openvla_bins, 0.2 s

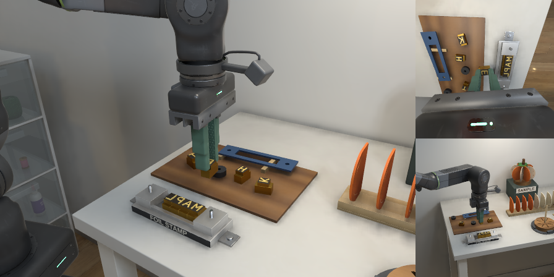R -1 29 560, 4 90 43, -49 40 -78, 17. Camera 1144, -4 -90 -43

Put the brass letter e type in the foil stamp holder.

96 134 118 128 139 133 0
